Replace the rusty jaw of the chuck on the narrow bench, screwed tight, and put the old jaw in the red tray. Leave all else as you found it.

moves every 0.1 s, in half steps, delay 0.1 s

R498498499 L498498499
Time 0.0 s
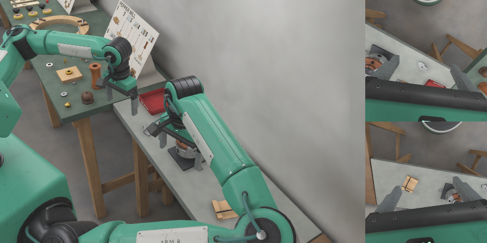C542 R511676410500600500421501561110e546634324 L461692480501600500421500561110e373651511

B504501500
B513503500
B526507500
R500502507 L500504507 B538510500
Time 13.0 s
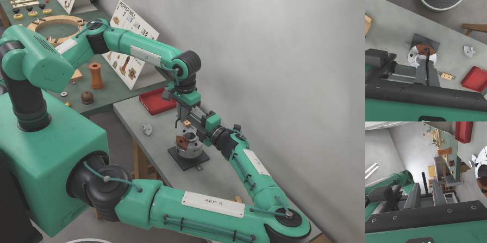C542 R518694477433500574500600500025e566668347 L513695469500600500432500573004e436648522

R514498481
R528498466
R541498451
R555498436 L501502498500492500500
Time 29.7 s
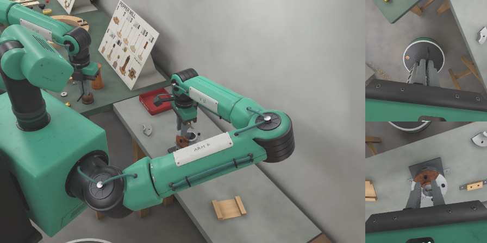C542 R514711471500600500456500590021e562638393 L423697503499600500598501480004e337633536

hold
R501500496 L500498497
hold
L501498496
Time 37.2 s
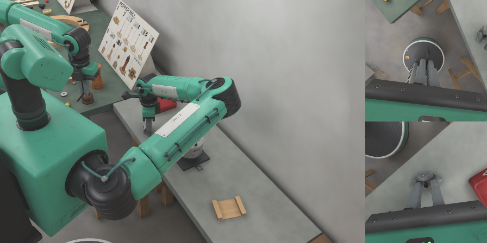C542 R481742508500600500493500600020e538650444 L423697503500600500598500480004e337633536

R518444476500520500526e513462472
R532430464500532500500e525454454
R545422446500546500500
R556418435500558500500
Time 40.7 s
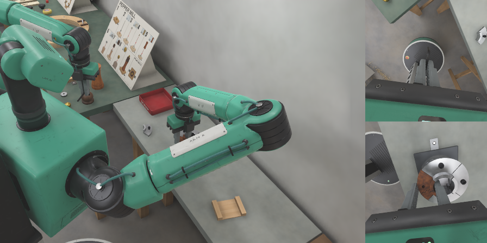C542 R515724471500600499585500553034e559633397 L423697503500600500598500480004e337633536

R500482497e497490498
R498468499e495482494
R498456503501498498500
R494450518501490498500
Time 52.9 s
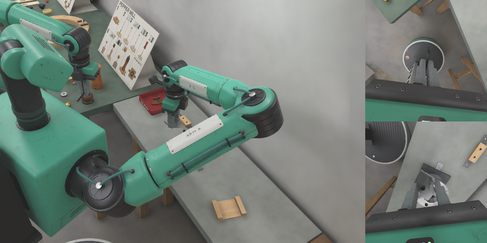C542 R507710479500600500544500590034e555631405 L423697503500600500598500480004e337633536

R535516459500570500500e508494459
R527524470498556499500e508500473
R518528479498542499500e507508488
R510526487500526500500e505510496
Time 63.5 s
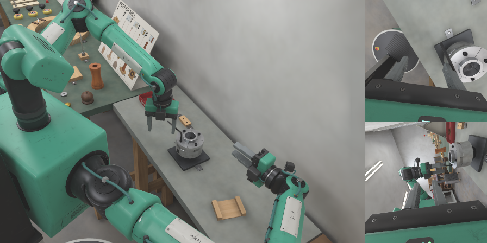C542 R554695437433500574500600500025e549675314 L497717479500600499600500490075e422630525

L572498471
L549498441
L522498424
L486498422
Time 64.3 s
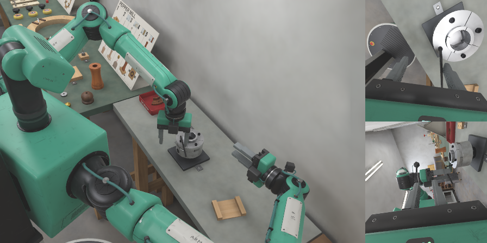C542 R554695436433500574500600500025e549675314 L504717462500600500600500490075e434629515

L441500556
L472498574
L504500578
L538500566
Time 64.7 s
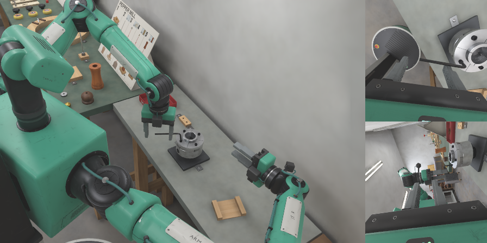C542 R554695437433500574500600500025e549675314 L493717471501600500599499490075e423628524

L562500544
L574498508502502501500
L574498475
L555498443
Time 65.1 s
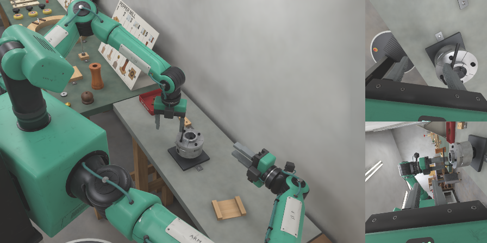C542 R554695437433500574500600500025e549675314 L505717481500600499599500489075e427633524

L528498426
L490498423e525484466
L457496431
L431496459
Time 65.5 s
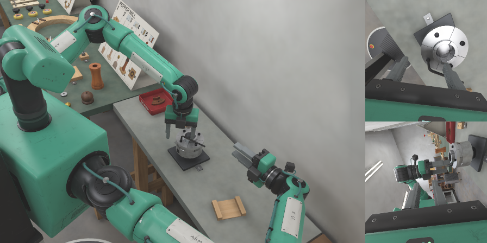C542 R554695436433500574500600500025e549675314 L511717467499600500599501489075e436633515

L418498486498502499500
L422498524
L437500551
L469500572
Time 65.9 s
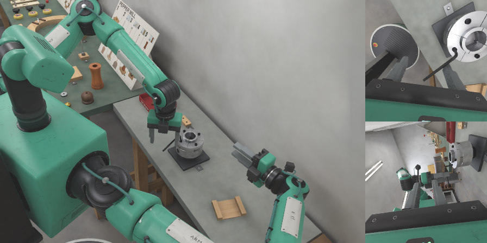C542 R554695436433500574500600500025e549675314 L497717464500600500599500488075e429627518

L500500580
L534498568
L560498547
L573498512
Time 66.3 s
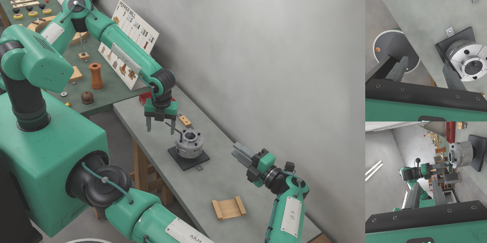C542 R554695437433500574500600500025e549675314 L496717479500600499599500488075e422630525

L574498481501502498500
L557498447
L531498428
L495498424
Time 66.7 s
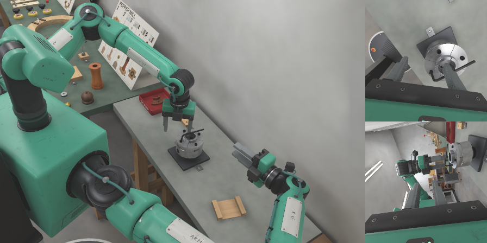C542 R554695436433500574500600500025e549675314 L511717476500600499599500487075e433634519

L463498430
L436498452
L420498480
L421498519
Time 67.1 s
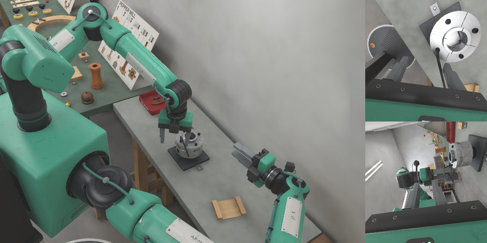C542 R554695436433500574500600500025e549675314 L506717462500600500599500487075e435630515

L434498548499502502500
L463498570
L494500578
L530500570e495516514
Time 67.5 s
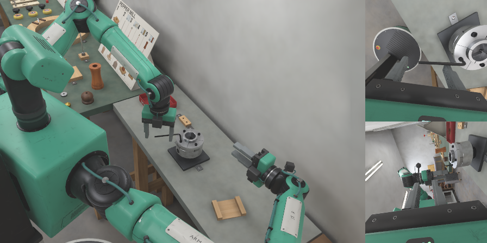C542 R554695436433500574500600500025e549675314 L493717471500600499599500486075e424628523

L558500553
L575498523503500500500
L581500498506500499500
L580498473510500497500
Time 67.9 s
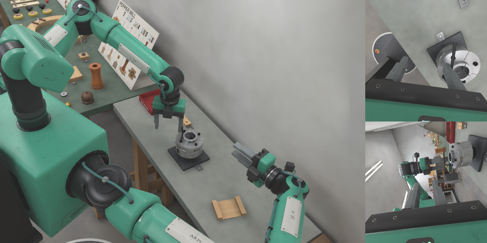C542 R554695436433500574500600500025e549674314 L504718482500600499599500486075e426632524

L569498454512500497500
L551498435512500497500
L530498423512500497500
L504498418510500497500
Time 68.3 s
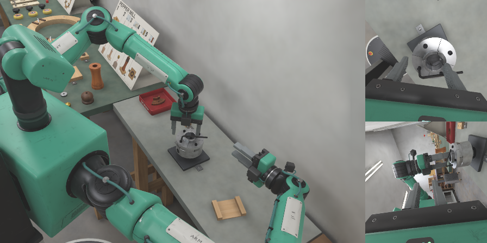C542 R554695436433500574500600500025e549675314 L518718473500600507599501486075e440633512

L480496420508500496500
L463498435507500498500
L457498451
L463498470
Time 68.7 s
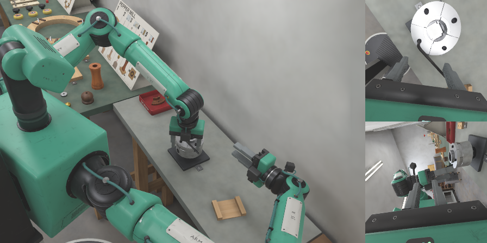C542 R554695436433500574500600500025e549674314 L516718457502599513599500486075e445629502

L474498485
L485498494
hold
hold
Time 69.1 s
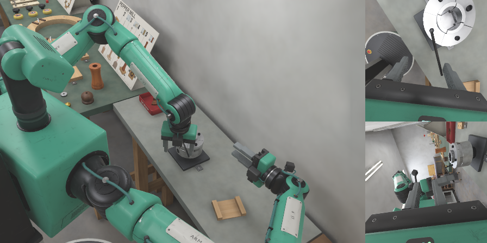C542 R554695437433500574500600500025e549674314 L511718453502599513599500486075e444626501

L497498500500500500460
L497498500500500500460
L497498500500500500460
L496498499500500500461
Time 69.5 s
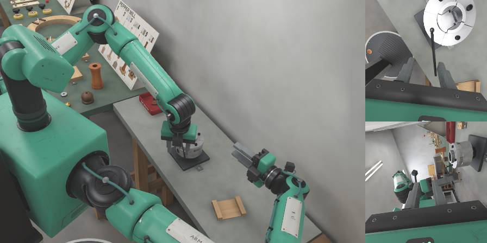C542 R554695436433500574500600500025e549674314 L511718453502599513599500486039e444626501

hold
hold
hold
hold
L497498500497500500504
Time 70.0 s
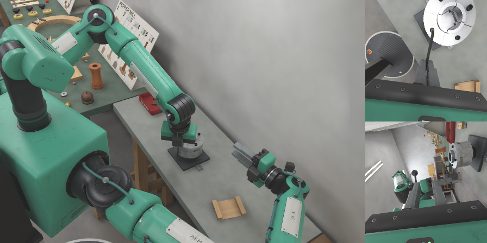C542 R554695436433500574500600500025e549674314 L511718453502599513599500486004e444626501

L497496500494500501500
L499494502489500502500
L498492503486502502500
L492492504486512502500
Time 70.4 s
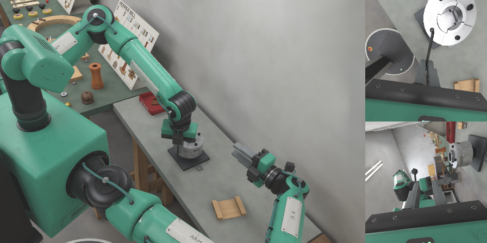C542 R554695436433500574500600500025e549674314 L511717453501600508599500486004e443628503

L482492507486526502500
L472496511492546501500
L462498517496564502500
L459500522499576502500
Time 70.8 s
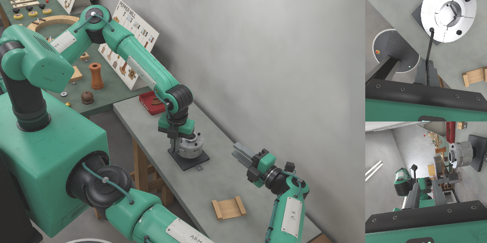C542 R554695436433500574500600500025e549674314 L507715455501600500593499463004e439631511

L461500529499580502500
L465500534500582500500
L469502539500582500500
L475502544502582501500
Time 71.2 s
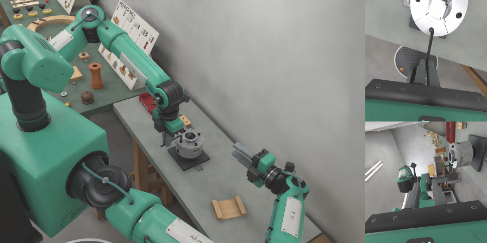C542 R554695436433500574500600500025e549674314 L500715460500600499559499419004e433636520

L480502547502582501500
L486502549503584500500e474520528
L492502551501584498500
L502502551501584498500
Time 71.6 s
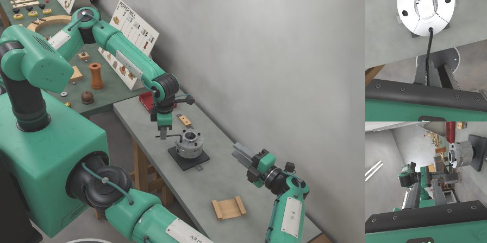C542 R554695436433500574500600500025e549675314 L497715469500600499505499400004e427641527

L509502552503584500500
L516502549503586500500
L523504550501584498504
L531504546502584497500
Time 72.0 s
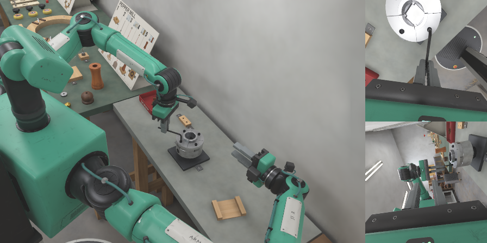C542 R554695436433500574500600500025e549675314 L499715477499600499449498414005e424646531

L536504542502584497500
L544504535501584496500e518518493
L549504531501584496504
L553504522501584496500
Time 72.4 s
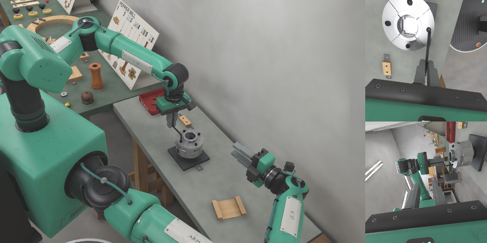C542 R554695436433500574500600500025e550675314 L505715484498600499410498456005e426651532

L556504515501584496500
L557504507500584493500
L557504500500582493500
L553504492499574494500
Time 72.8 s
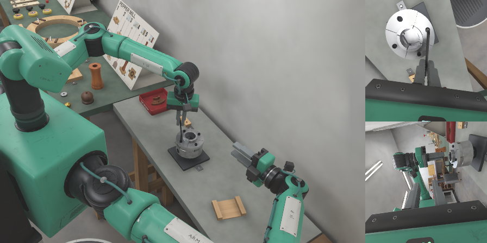C542 R553695437433500574500600500025e550675315 L514715486497600500401497513006e431655528

L550504487498566493504
L545504483498560493500
L542504481498554493500
L540504477498552493500
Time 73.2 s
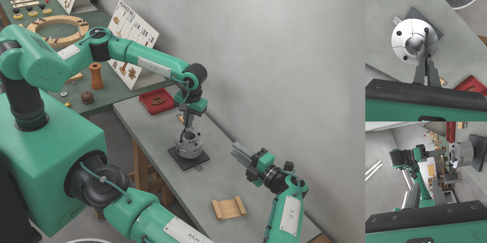C542 R553695437433500574500600500025e550675315 L520715485497600501416497553007e437657524

L538504473498550493500
L537504470498548493504
L534504468496544495500
L530504470495536494500
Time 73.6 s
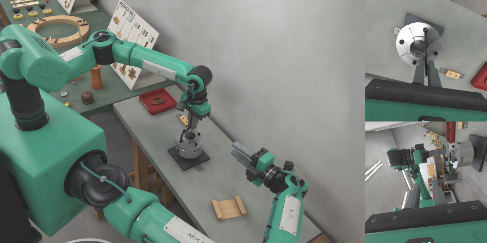C542 R553695437433500574500600500025e550675314 L524715482497600502436497577008e441658520

L526504472495526494500
L523502472496516492504
hold
L525502474496506492504
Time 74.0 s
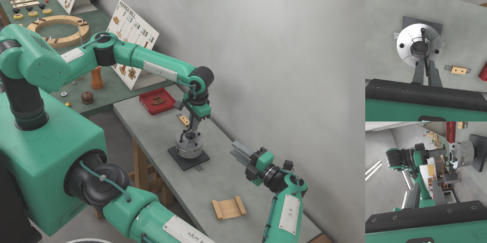C542 R553694437433501574501600500025e550675314 L524715482497600503447496584009e443659519

L525502474493506492500
hold
hold
L518504479494490495490
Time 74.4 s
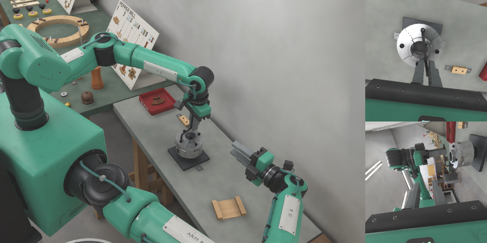C542 R553694437433501574501600500025e549675314 L524715482496600502447496585010e443659519

L512506487490474497500
L506508492488468499500
L500510497489468502500
L495510504490468503500
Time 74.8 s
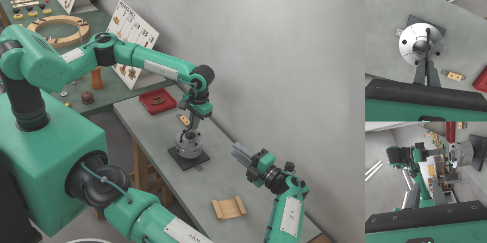C542 R554695436433500574500600500025e549675314 L524715482495600497431498573005e442659520

L491512508492468504513
L492510507494480501500
L493504502498492499500
hold
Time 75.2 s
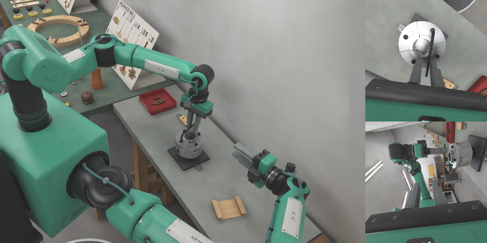C542 R555695436433500574500600500025e549675314 L524717483493599492419500559017e440662522

hold
L493498492e502494497
L488498486497500500500
L479496474496500502500
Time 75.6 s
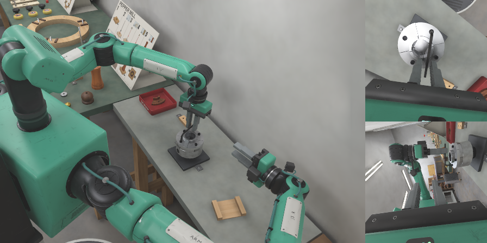C542 R554695436433500574500600500025e549675314 L523717483494599492419500559017e439661523

L474496468496500502500
L476496472498500503500
L483498480
L490498490499500502500
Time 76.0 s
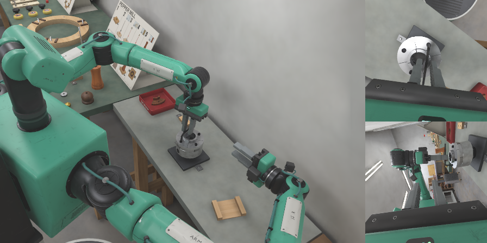C542 R554695436433500574500600500025e549675314 L518717477492599490419500559017e438660524

hold
L496498499
L496498499500500500482
hold
hold
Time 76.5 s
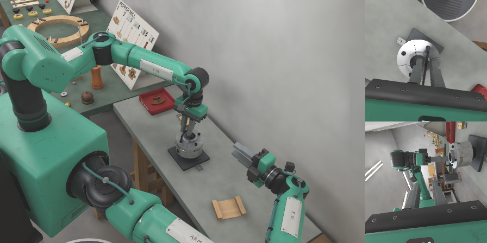C542 R554695436433500574500600500025e549675314 L518717476491599489419499559017e438661524

hold
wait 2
L498498499502500497500
L497496498506500495500
L497494498512500491500
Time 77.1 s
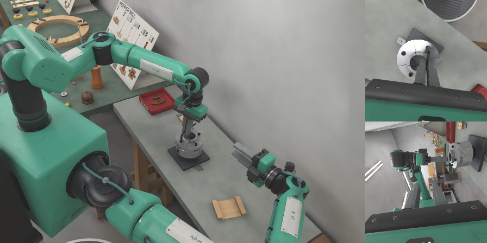C542 R554695436433500574500600500025e549675314 L518716476492599490419500559004e438660524

L495490496513500490500
L495484496512500491500
L494478498509500494500
R491498506 L492476494505502496500
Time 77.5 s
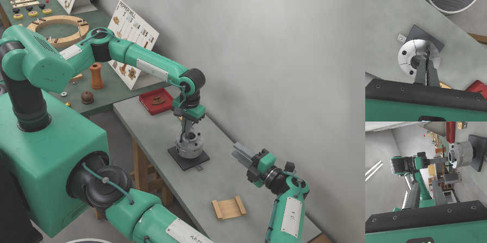C542 R554695436433500574500600500025e549675314 L518715476498600498419500558004e437656524

R482498514 L488470489501504498500
R471498528 L479462482500508500500
R461496539 L474456475500512500500
R450496550 L476448475500520500500
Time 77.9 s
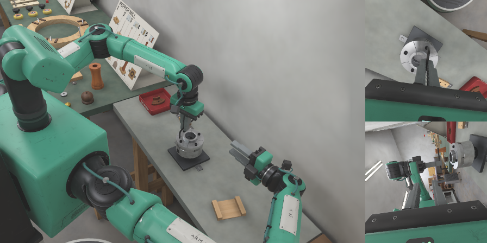C542 R551695439433500574500600500025e550674315 L515709474500600500421500561004e436653524

R441498559 L483442480500524500500
R437500565e529484549 L490450487500520500500
R435500567e531480556 L496464495500514500500e502488494
R437498565499500502500e531480558 L498482499e505494494
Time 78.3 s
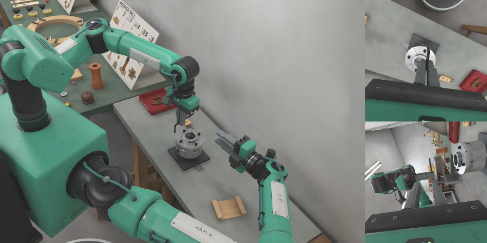C542 R540695451433500574500600500025e555672323 L512698469500600501430500572004e435647523

R439498562e529484559 L498494499e504498495
R445498554
R455498544
R467498530
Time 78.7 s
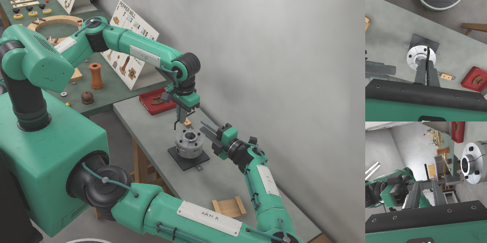C542 R528695465433500574499600500025e561669334 L512696469500600500432499574004e436646522

R478498519
R488498509
hold
hold
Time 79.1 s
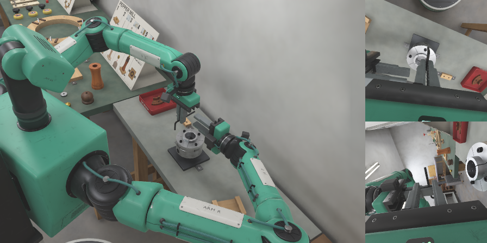C542 R524695469433500574500600500025e563668339 L512696469500600500432500574004e436646522

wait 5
R493498502
R488500506500500497500
R479502514
R474502521501498498500
